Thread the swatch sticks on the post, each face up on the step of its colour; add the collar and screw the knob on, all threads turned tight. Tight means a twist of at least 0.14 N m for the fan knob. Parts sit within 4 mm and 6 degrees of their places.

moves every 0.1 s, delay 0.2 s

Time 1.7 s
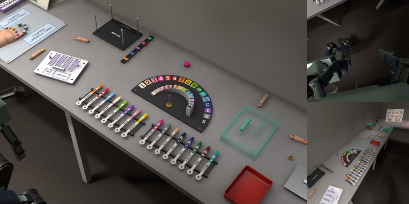C549 R402725410500600500572500431138e318648431

hold
B500499500
B501497500
B503495500
B504492500
B505489500
B506486500
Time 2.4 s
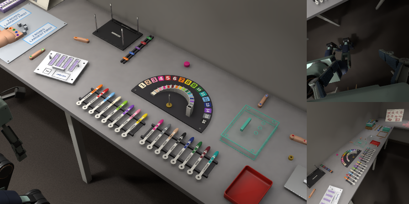C549 R404725410500600500572500431138e319648431

B508484500
B509481500
B510479500
B511477500
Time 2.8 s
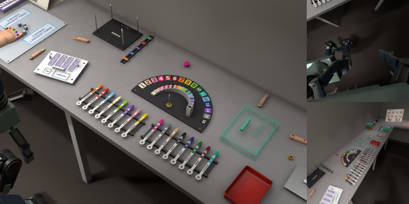C549 R410725408500600500572500431138e325648429

B512475500
B513472500
B514471500
B515469501
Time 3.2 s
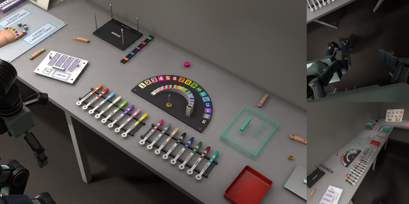C549 R422725404500600500572500431138e339648424

B515467501
B516465500
B517465500
B517464500
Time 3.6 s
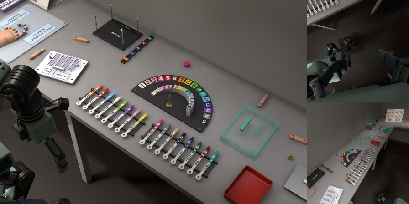C549 R435725400500600500572500431138e350648420

B518462500
B518462500
B518461500
B518461500
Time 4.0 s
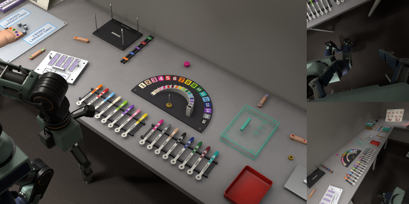C549 R452725394500600500572500431138e367648414

B519461500
B519461500
B518461501
B518461501
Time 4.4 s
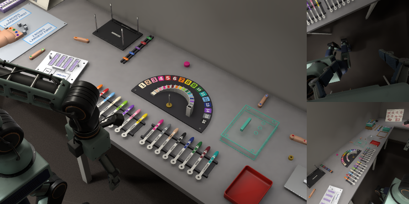C549 R469725387500600500572500431138e385648408

B518462500
B518462500
B517463500
B516465500
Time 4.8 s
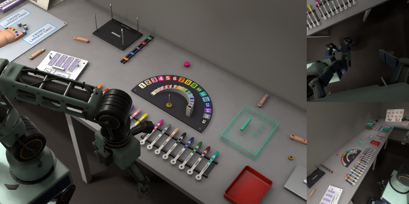C549 R487725382500600500573500431138e402648402

B516466500
B516468500
B515469500
B514471500
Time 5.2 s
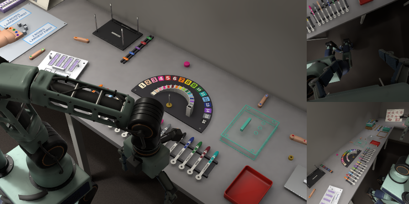C549 R504725376500600500573500431138e419648397

B513473500
B512475500
B511476500
B509479500
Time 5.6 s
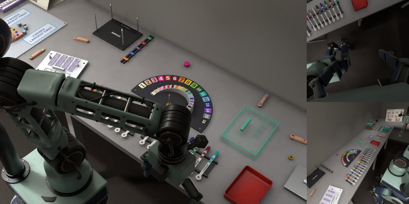C549 R519725371500600500573500431138e436648391

B508482501
B507484501
B507486500
B505489500
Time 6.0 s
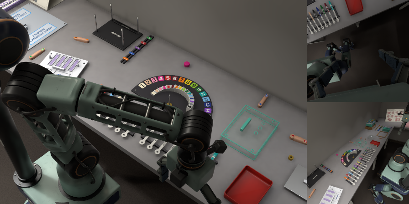C549 R527725368500600500573500431138e443648389

B504492500
B503495500
hold
hold
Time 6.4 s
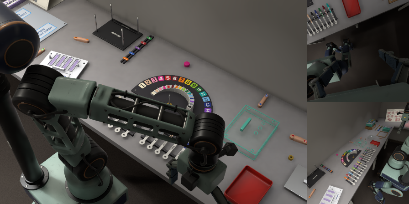C549 R533725366500600500573500431138e448648387

hold
hold
R500500501500500500460
R500502506500500500460
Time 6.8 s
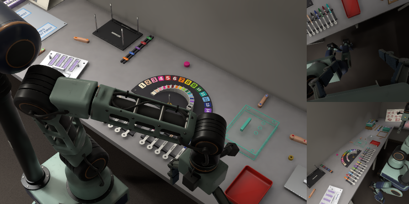C549 R533725366500600500573500431138e448648387

R501504514500500500460
R502507526500499500460
R502510538500499500460
R502512546500499500460
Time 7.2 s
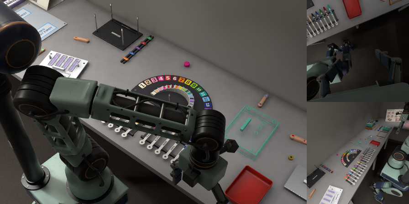C549 R534726371500600500573500431114e448648387

R502513550501499500460
R501514552501499500460
R499514552501499500460
R498514552501499500500
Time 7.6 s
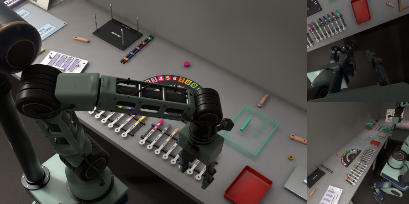C549 R535732391500600500574500433056e448648387

R497514552
R495514551501499500500
R493514551
R490515551501499500500
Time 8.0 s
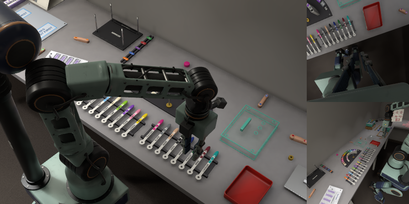C549 R534738414500600499575500434023e451647391

R489515551
R487515550501499500500
R484515548
R480515547501499500500
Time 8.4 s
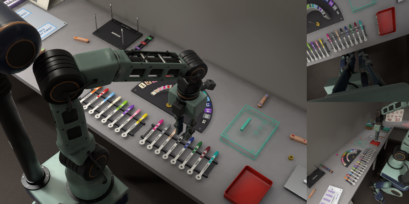C549 R528746439500600499576500435023e457646398

R478514547
R475514544
R472514543501499500500
R469514540
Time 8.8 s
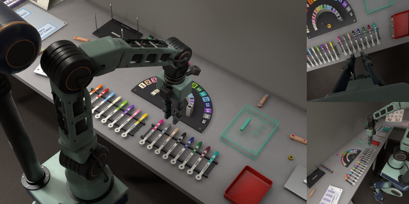C549 R520751457500600499576499435023e460646404

R465514538
R462513534
R459513532
R458513530
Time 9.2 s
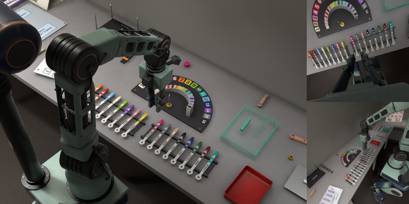C549 R503758476500600499577499436023e462647412

R457513529
R457512528
R456513528
R457515528
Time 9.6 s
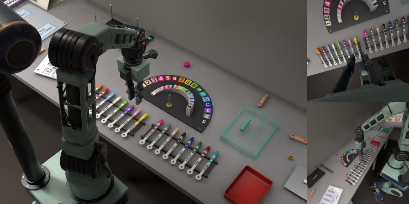C549 R485764489501600500577499436023e461647419

R459518528e493506528
R461524526
R465531523
R476536516
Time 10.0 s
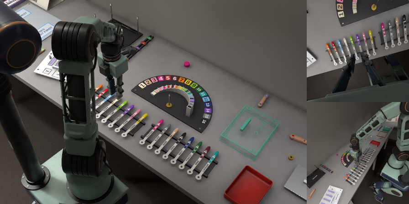C549 R466772501500600500577500436023e459650432

R485537510
R494529505
R499518501
R501508500500500500500
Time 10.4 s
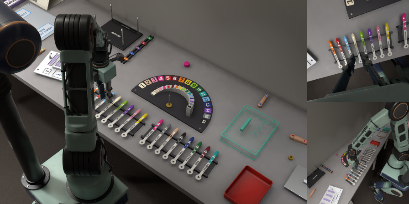C549 R458786506500600500577500436023e457655443

R501502500
hold
hold
R500504499
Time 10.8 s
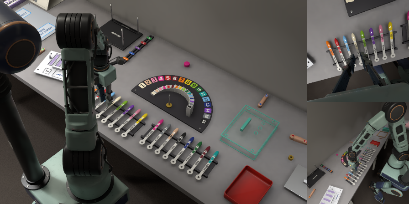C549 R458790507500600500577500436023e457656446

R499509497
R499516496501499500500
R499521497
R499519498
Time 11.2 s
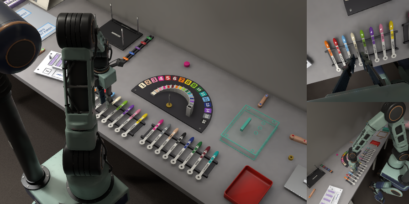C549 R458792506500600500577500436023e457657447

R500512499
R500505499
R500502500
hold
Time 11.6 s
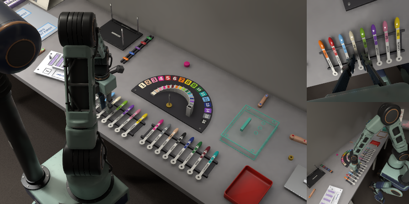C549 R458799505500600501577501437023e457659452

R500500500500500500477
hold
hold
hold
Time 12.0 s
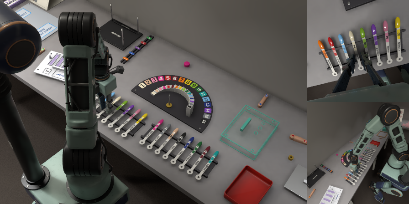C549 R458799505500600501577501437019e457660452

hold
hold
R500499500
R500493500
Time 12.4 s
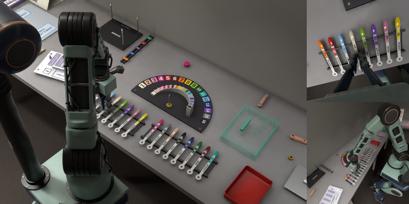C549 R458799505500600501577501437009e457660452

R500485500
R502473501500498500500
R506462502500495500500
R514460504500490501500
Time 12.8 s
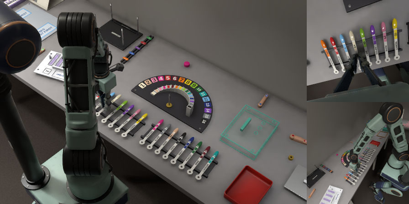C549 R458793505500600501578501438009e458657447

R520466506499485501500
R524475507499482500500
R524485507500481499500
R524492506500481500500
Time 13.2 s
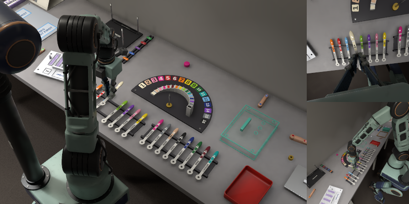C549 R465778507499600501588501452009e460653440

R525495507500482500500
R525497507500482499500
R525499507500481499500
R524500506500482500500
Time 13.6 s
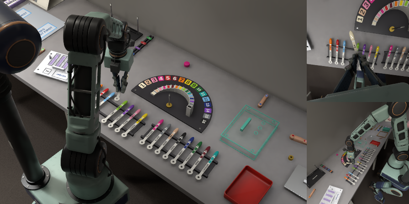C549 R477775510499600501598501482009e465654440

R524500506500482500500
R524500506501482499500
R524501506501481499500
R524501506500481500500
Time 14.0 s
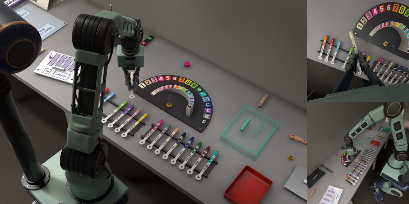C549 R486774513499600500600501507009e469655442

R524500506500482500500
R524501507500482500500
R525501507500481499500
R524502506500481499500
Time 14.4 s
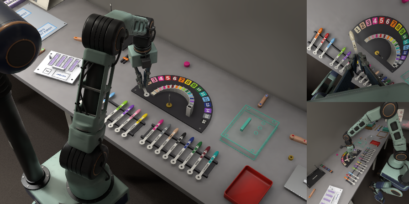C549 R499775516499600501593501538009e477658445

R524502506501482500500
R522504506501483500500
R520506505500485500500
R514508503500489499500
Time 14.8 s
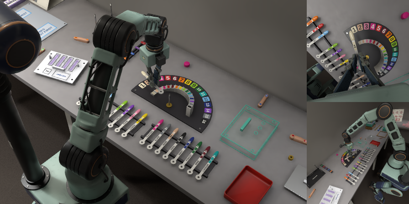C549 R509776519499600501579500562009e483661447

R508508502500494499500
hold
R500501501500499500500
R500500500
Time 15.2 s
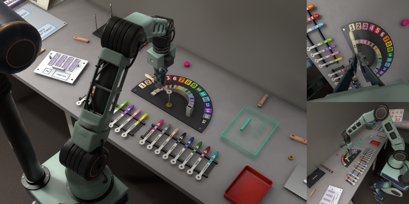C549 R513779520500600500571500570009e486664449

hold
hold
R500502500
R501505501
R502508501
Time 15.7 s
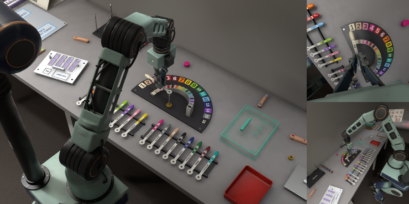C549 R513779519500600500571500571009e486664449

R501509501
R501510500
R500510500
R500511500
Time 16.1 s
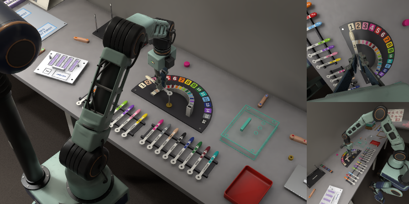C549 R514782520500600500571500570009e487665451

R500513499
R500518499
R500520500
R500521500
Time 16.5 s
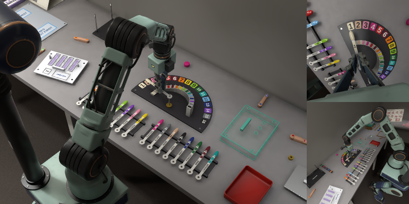C549 R514787520500600500571500570009e489667453

R500518500
R500513499
R500508500
hold
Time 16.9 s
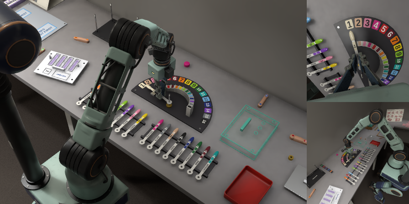C549 R514796520499600500571500570009e491671457

R501501500
hold
hold
R500500500500500500514
hold
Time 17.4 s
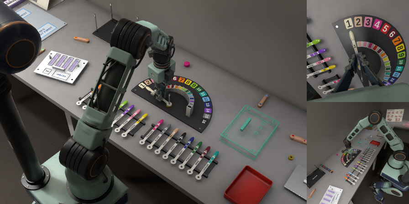C549 R514798520500600501571500570009e491671457

hold
hold
R500499500
R500493500
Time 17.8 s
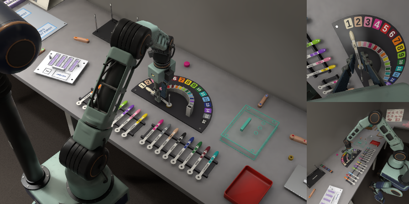C549 R514798520500600501571500570023e491671457

R500485500
R500471500e491488490
R500461499500501501500e488484485
R500461491500507500500e488482481
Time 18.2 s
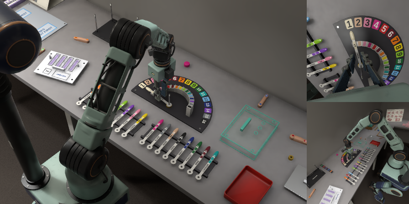C549 R514793520500600501571500570023e489668454

R501470481499514500500
R501483475499517501500
R501494474500519501500
R502500474500519500500
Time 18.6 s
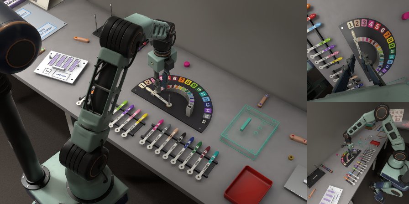C549 R514779516500600501578500562023e485662447

R502500474500519500500
R502500473499519500500
R501500473499519500500
R501500474500519500500
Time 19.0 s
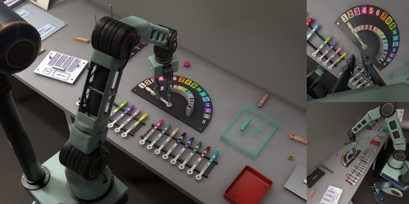C549 R515777504499600501593500538023e481657440

R502499474500519500500
R502500473499519501500
R501501473499519501500
R501502474499518500500
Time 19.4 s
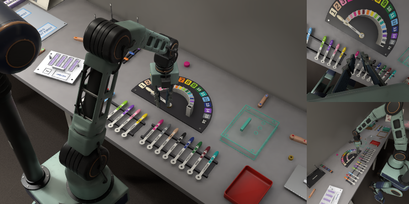C549 R515777492500600501600500509023e478654434

R501502474499519500500
R502503474500519500500
R502505473500519500500
R501508473499519500500
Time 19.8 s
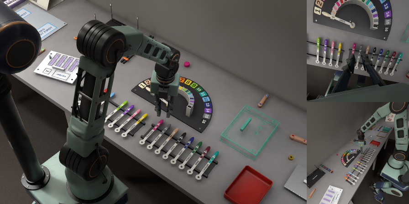C549 R516778481499600501598501481023e475651429

R501511474499518500500
R501517476500517500500
R502523479500515500500
R501522488499508500500
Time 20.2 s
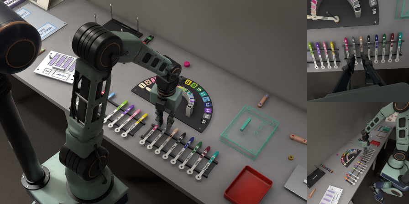C549 R516782469499600501589501453023e474650424

R500516496499503500500
R500508499
hold
R500500500
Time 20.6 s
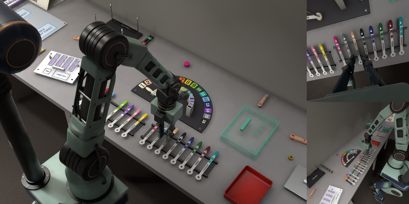C549 R517791463499600501581501441023e477651428

hold
R500501500
R500504500
R501508500
R501513501
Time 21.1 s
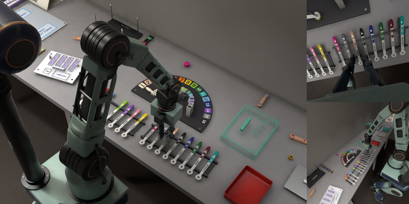C549 R517792463499600500581501441023e478652428

R501517501
R501515501
R500510501
hold
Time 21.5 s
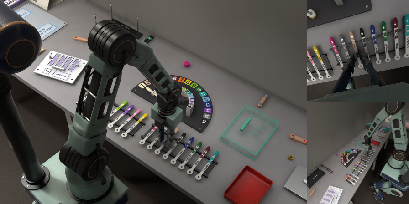C549 R517798464499600500581501441023e481654432

hold
hold
R500500500500500499477
hold
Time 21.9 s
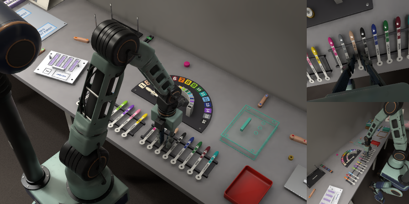C549 R517799464499600501581501441023e483655434

hold
hold
hold
hold
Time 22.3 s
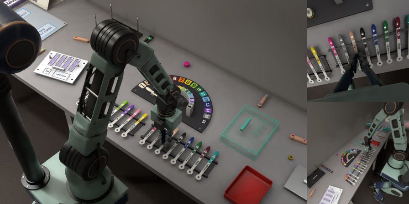C549 R517800464500600500581500441010e483655434

R500496500
R500490500
R500479503500498500500
R500466507500496501500
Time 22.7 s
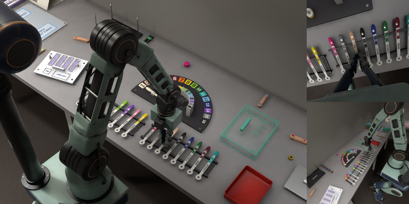C549 R517797464500600501581500441009e481654432

R500460514500492501500
R499463523500486500500
R499473530500482500500
R499482532500481500500
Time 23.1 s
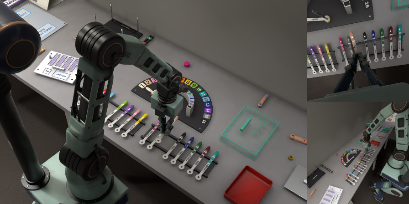C549 R517784468500600501586501449009e475651426

R499491532500481501500
R499496531500481500500
R499499532500481500500
R499500532501481500500
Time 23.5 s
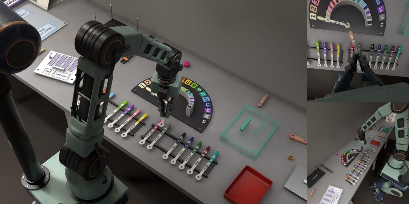C549 R517776482499600500597501475009e475651428

R499500531501481500500
R499500531501481500500
R499501532501481500500
R499501531500481500500
